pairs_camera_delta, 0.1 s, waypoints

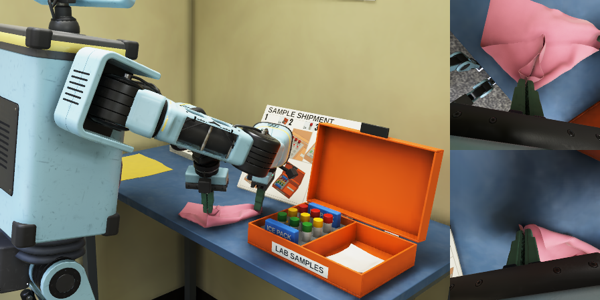R 99 166 1599, -15 93 32, -30 27 -92, 3. L -48 161 1495, 1 87 49, 99 6 -13, 2. Base. Camera 636, 2 -96 -28

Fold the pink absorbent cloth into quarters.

R: position x=+2 y=+1 z=+0 rotation rx=+0.0 ry=+0.4 rz=-0.2 grip=+1 | L: position x=+1 y=+3 z=-1 rotation rx=-0.1 ry=-0.1 rz=-0.3 grip=-2 | base forward=+0 left=+0 turn_left=+0.0
